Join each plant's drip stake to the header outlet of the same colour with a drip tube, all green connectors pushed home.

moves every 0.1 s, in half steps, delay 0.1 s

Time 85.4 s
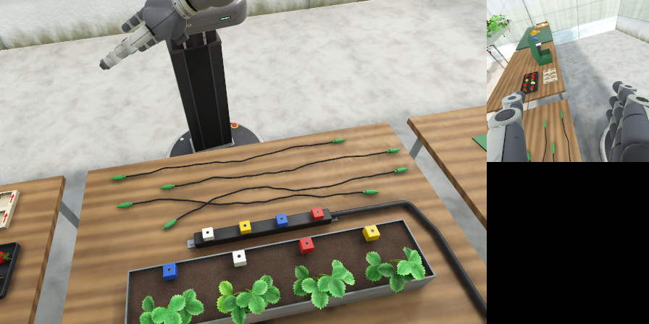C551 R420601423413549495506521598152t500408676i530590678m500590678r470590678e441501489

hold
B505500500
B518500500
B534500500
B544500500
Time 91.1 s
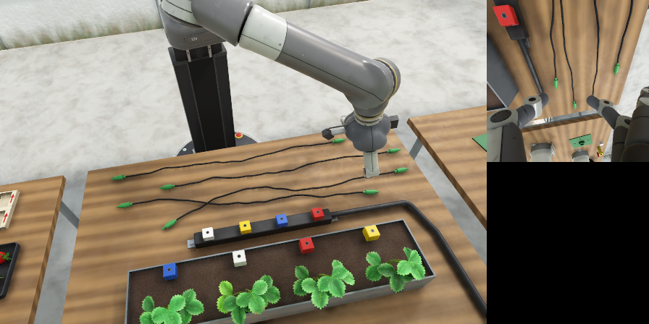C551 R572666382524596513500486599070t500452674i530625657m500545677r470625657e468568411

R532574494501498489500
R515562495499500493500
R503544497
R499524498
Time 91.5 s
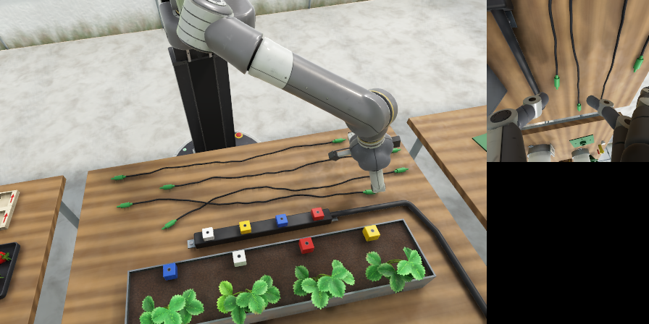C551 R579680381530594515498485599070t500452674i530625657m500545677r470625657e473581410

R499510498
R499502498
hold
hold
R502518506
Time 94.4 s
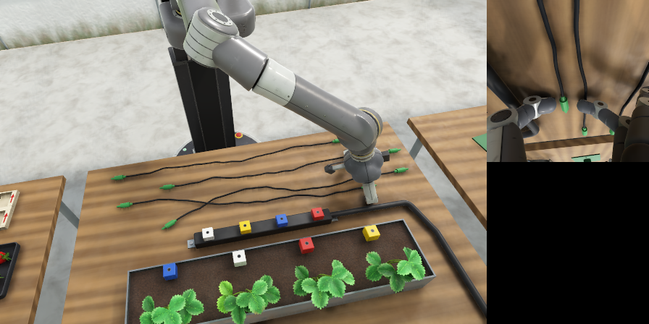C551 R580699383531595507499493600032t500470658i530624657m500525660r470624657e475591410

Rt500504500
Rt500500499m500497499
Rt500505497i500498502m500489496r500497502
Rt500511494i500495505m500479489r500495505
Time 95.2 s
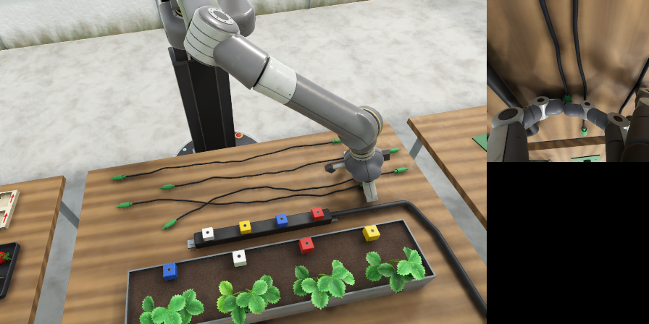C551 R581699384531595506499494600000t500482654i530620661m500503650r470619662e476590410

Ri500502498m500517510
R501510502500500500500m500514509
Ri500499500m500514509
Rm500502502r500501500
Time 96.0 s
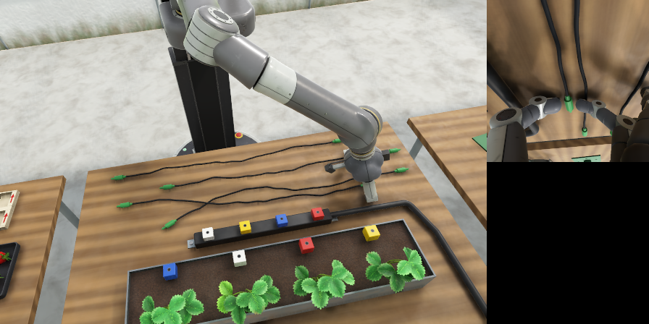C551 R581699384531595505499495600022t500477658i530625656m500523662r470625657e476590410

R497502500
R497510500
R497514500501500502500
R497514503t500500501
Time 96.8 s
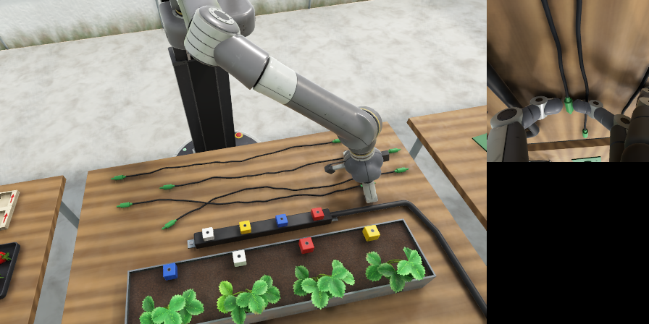C551 R580700383531595505499495600015t500480656i530625657m500517660r470625657e476590410

Rt500502501m500495500
Rt500502501m500500501
Rt500505499i500498501m500490495r500498502
Rt500512494i500495504m500479487r500495505
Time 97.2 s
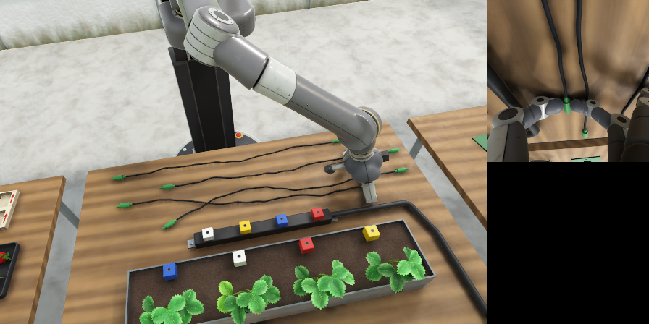C551 R580700383531595505499495600010t500481657i530625657m500514660r470625657e476590410

Rt500518490i500492507m500470479r500492507
Rt500518490i500490508r500492507
R497508500i500489509m500471479r500492506
R496498498t500518490i500490508r500492506
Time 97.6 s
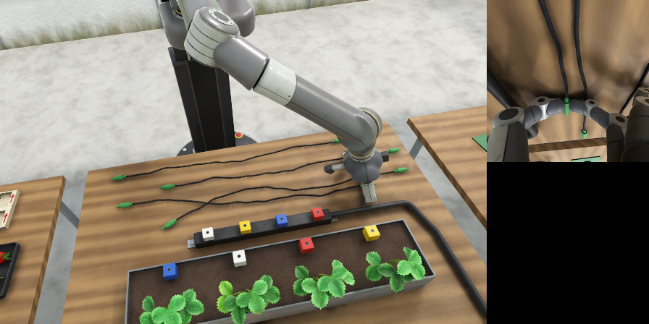C551 R580700384530595507499493600006t500483656i530621660m500512659r470618663e476591410

R493484498r500493505
R492466497t500519489i500490508m500470478r500493505
R490460498e479474497
R490462498t500516491i500495503m500473481e482478497
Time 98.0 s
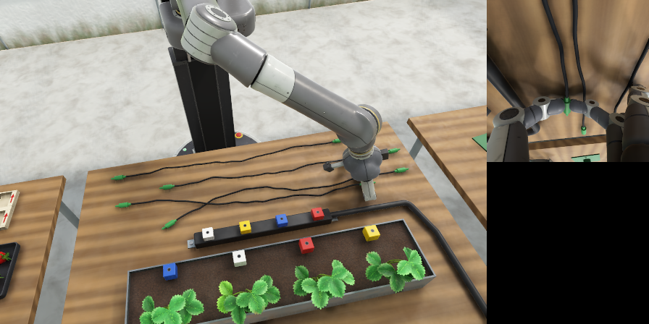C551 R579696384530595506499494600006t500483656i530612668m500512660r470609670e474587410

R494474500t500513493i500494504m500477485r500497501e489482499
R499488498t500509496i500493504m500482490r500498501e497494500
Rt500508496i500496502m500484491
Ri500500499r500497502
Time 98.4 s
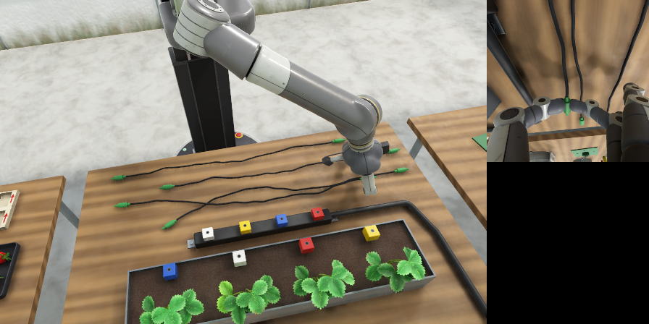C551 R577690383531595506499494600006t500483657i530604673m500512660r470604672e471584410

Ri500499500r500497501
Ri500497502r500499500
Ri500495503r500499500e493512498
Ri500497502r500497501e489524496
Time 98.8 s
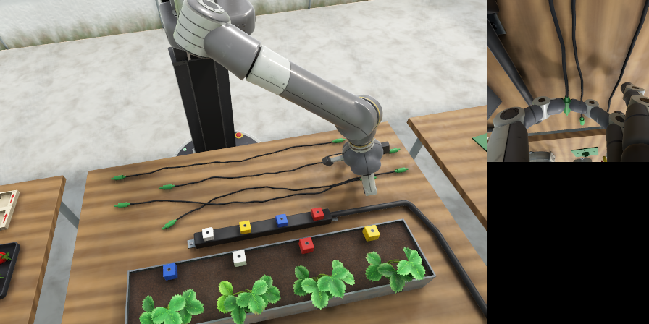C551 R577690383531595506499494600006t500483657i530602674m500512660r470601674e471584410

R498500501i500499500r500496502e486528496
R494482500502504496500i500501499r500496502e480502496
R485462497505510493500i500501499r500496502
R478454495509518489500i500498500r500497501
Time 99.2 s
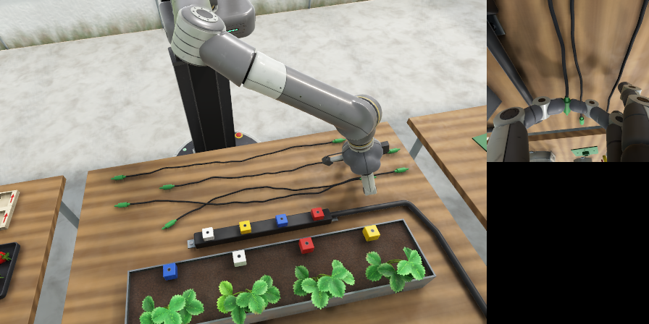C551 R577689383532595506500493600006t500483657i530599675m500512660r470598675e468587409

R476456497514524485500
R476462494514526483500t500511495i500496501m500482489r500499500
R476466494516528481500t500511494i500497501m500481488r500499500
R476468494517528483500i500498501m500482489
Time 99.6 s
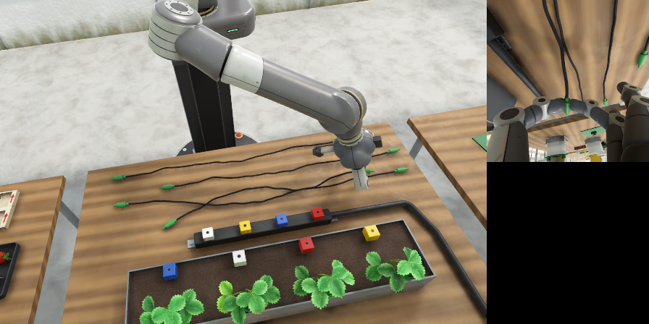C551 R572679382542590508516484598006t500483657i530596675m500512660r470595676e455584408

R476468494517528483500t500512493m500478486
R476470494518528482500t500514492m500475484
R472470492517528483500t500516490m500473481e431520509
R472472492517528483500t500518489m500470478
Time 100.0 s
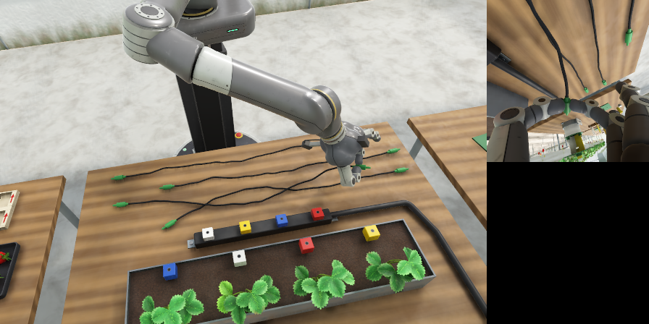C551 R568672381556583508534469589006t500483657i530594676m500512660r470594676e440586408

R472474492518528482500t500519488m500469477
R472474492518526482500
R469474492518526484500
R469476492518528484500t500517489m500472479
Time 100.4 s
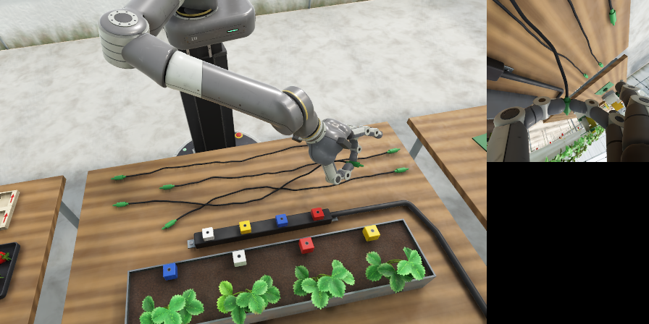C551 R562665379568573505546452575005t500483657i530594676m500512661r470594676e426590411

R471476491518528482500t500519488m500469477
R471476491518526482500
R468478490520526483500
R468480490520526483500
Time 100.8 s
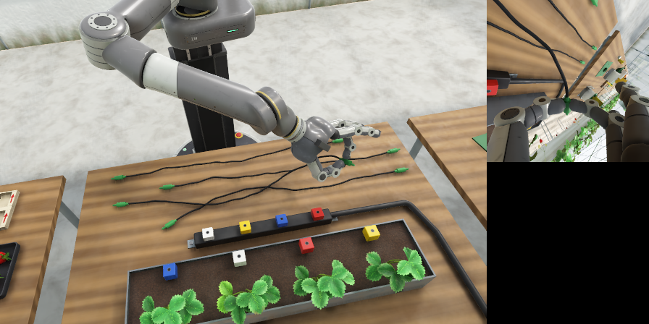C551 R555660377577564499553436556005t500484657i530594676m500512661r470594676e414593416

R467480489520526483500e450522527
R467480489520526483500e453520528
R470482489518526482500e455516528
R470482489518526482500e458512528
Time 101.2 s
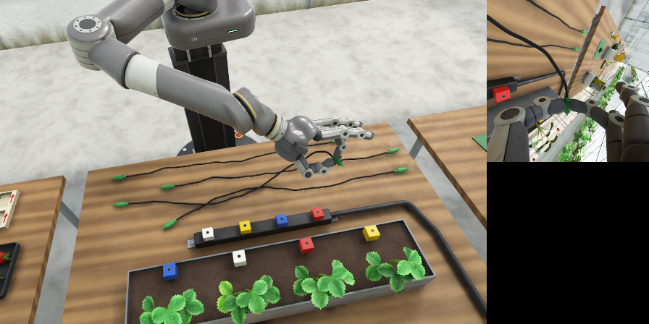C551 R548655374584554492554423534005t500484657i530594676m500512661r470594676e403596422

R468482488520524483500e461514528
R467482486520524483500
R467484486518526482500
R468486488518526482500
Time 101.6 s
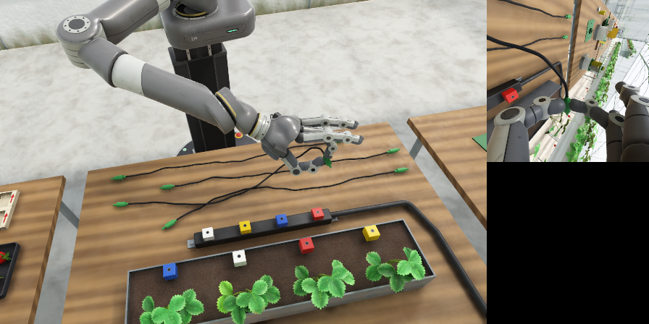C551 R541650371588545482547412511005t500484657i530594676m500512661r470594676e394598427

R468486488518524482500
R467486486520524480500
R467486483520524480500
R469486485518524482500
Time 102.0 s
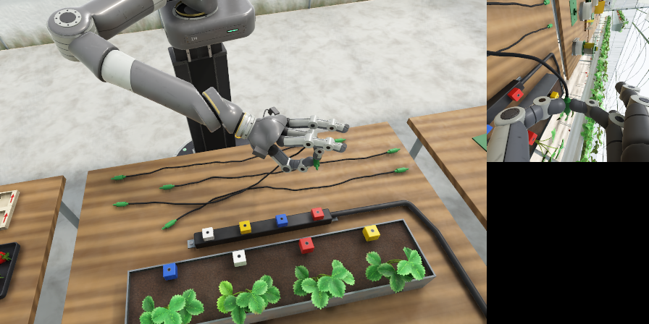C551 R534647367589535471533406489005t500484657i530594676m500512661r470594676e388596433

R470488484518526482500
R469488482520526480500
R469490482519524479500e491482511
R469490482517524480500e491492511
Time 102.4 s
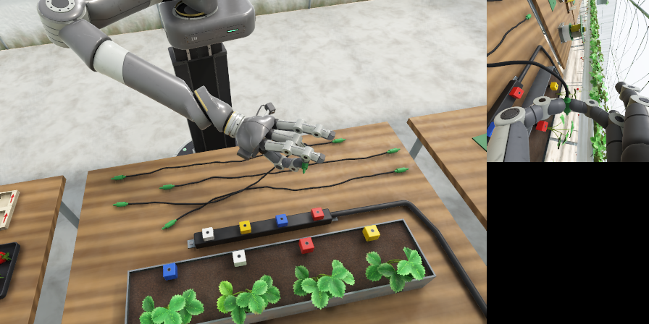C551 R527644363587528458515406470005t500484657i530594676m500512661r470594676e385588435

R469490482517524480500e491496511
R469492479519524479500e491502511
R470494481519524479500
R470492478517524477500
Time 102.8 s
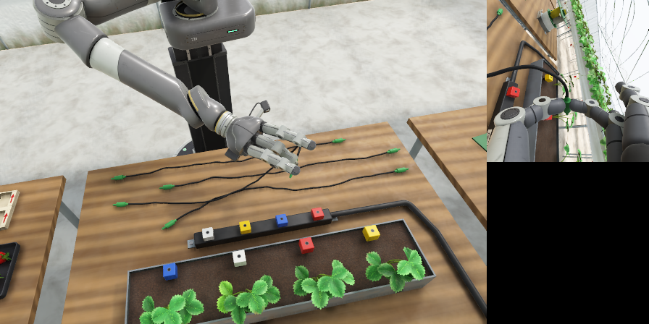C551 R519642359582521446493411455005t500484657i530594676m500512661r470594676e383587438

R470492478516524479500
R470496478516524479500
R473496478517524477500
R474496475517524477500
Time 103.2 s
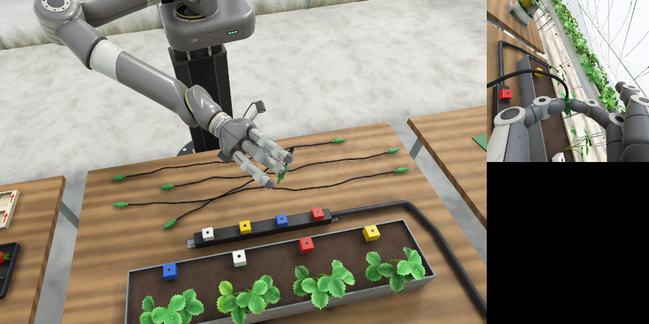C551 R512640354574516434470421447005t500484657i530594676m500512661r470594676e381590440

R472498474515524477500
R472500474515524477500
R474498475516524476500
R475498474515524477500
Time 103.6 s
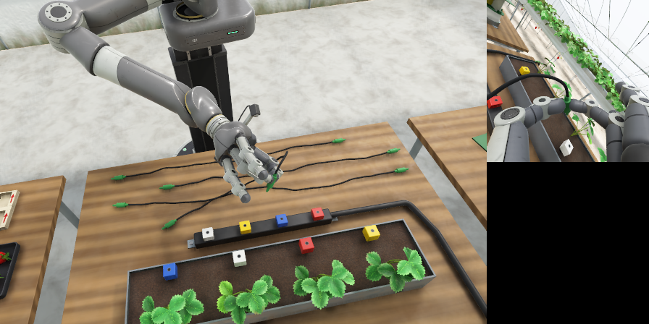C551 R506640348563513424447435445005t500484657i530594676m500512661r470594676e379597442

R475502474515524477500
R477504473513524475500
R477502473513526475500
R478504471513526475500t500518488m500470477
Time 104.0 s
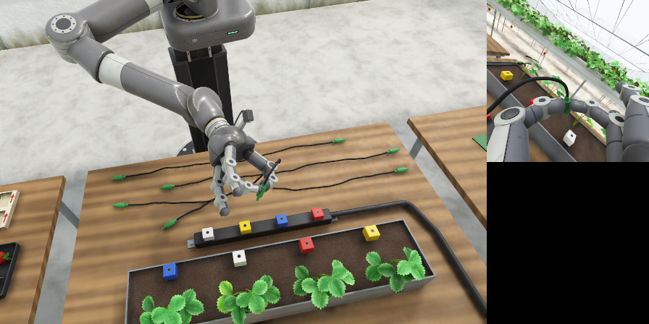C551 R500640341551511415427453450005t500484657i530594676m500512661r470594676e380605442

R478506471512524477500m500470478
R478506471510524475500m500469477e520562504
R480508470512526474500m500470477e524564503
R481510469510526475500m500470478e528562499
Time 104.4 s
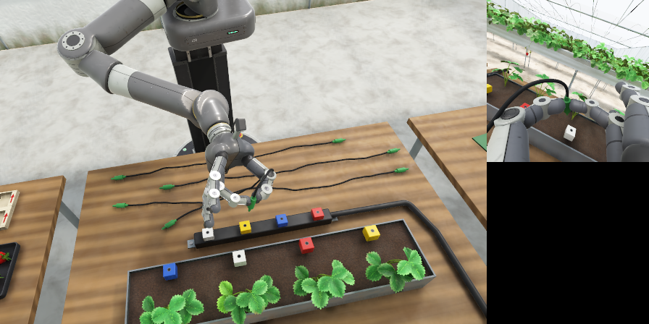C551 R495641335536512408411473462005t500484657i530594676m500512661r470594676e383617443

R482512470510526475500t500520488m500468476e530548492
R483514467509526474500e530522480
R482518463508526475500e531500468
R483538459506520482500e528484465
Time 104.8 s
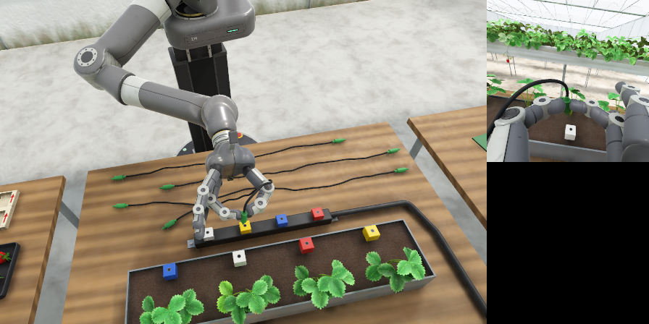C551 R490644327520514403402495479005t500484657i530594676m500512661r470594676e389626440

R486556456505514488500e526492472
R490558469e521500482
R497550487e513504491
R500530497500500500500t500519488m500468476e507504496
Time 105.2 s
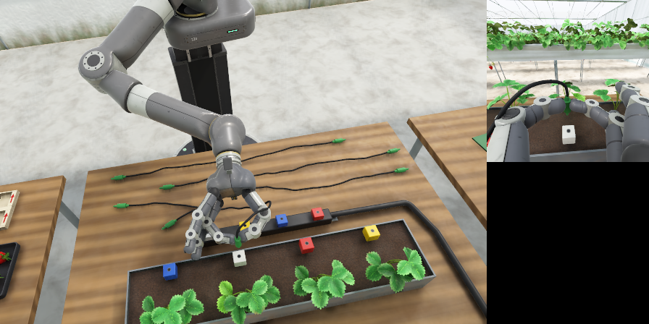C551 R487654319511516402401505490005t500484658i530594676m500512661r470594676e395624435

R500516500t500516490i500497501m500472481r500498501
Rt500513493i500494503m500477486r500494503
Rt500509495i500495502m500482490r500495502
Ri500499500r500499500
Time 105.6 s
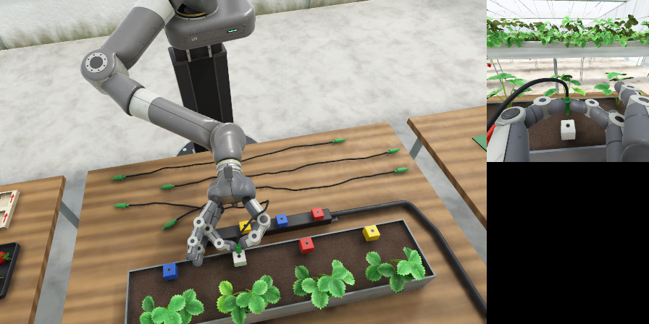C551 R487659318511516402401506490005t500484658i530592677m500512661r470592677e396625434

Ri500503499r500503499
hold
R500500500
R500510503i500502499m500482489r500502499e503492495
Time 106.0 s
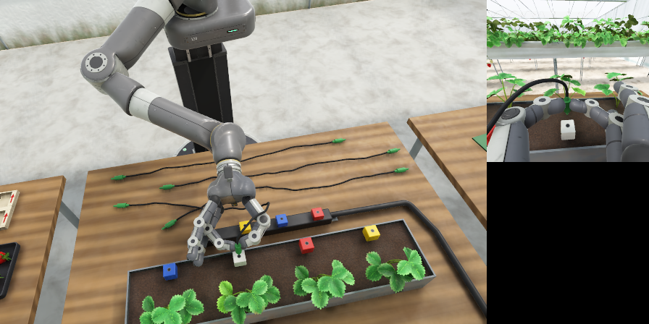C551 R487659318511516402401505490005t500484658i530592677m500512661r470592677e396625434

R498520504e504482489
R498522504502500499500e505488490
R500518503
R501516502
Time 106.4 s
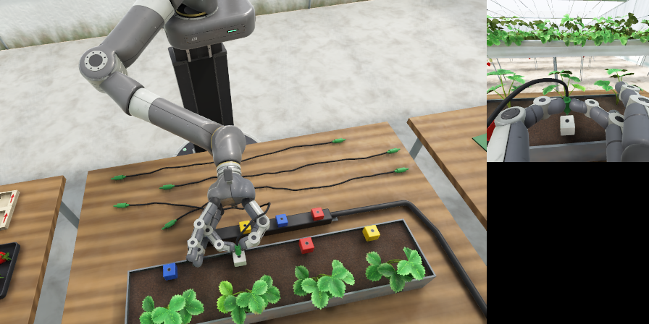C551 R486662319511517402401506490005t500484658i530594677m500512661r470594676e396623433

R500516500
R500514500
R500512500
R500512500t500510494m500481488
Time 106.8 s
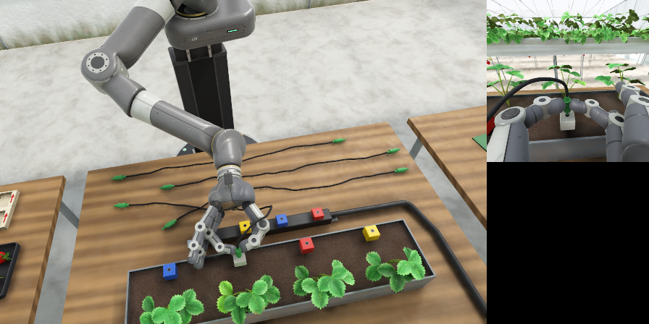C551 R486666319511517402401506490005t500484658i530594676m500512661r470594676e397624433

R500514500t500513493m500478486
Rt500515491m500475483
Rt500516490m500472481
Rt500518489m500470478
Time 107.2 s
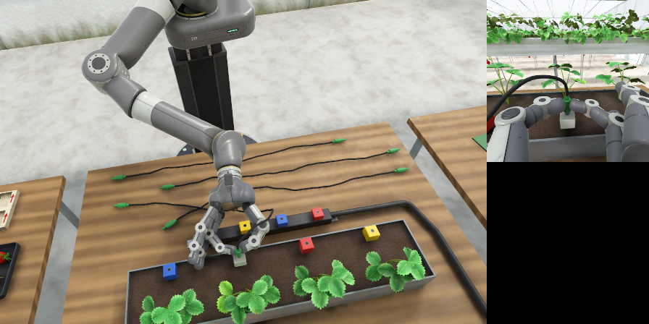C551 R486667319511516402401506490005t500484658i530594676m500512661r470594676e397625433

Rt500520487m500467475
hold
hold
R501514502e505498496
R501518502e506492492
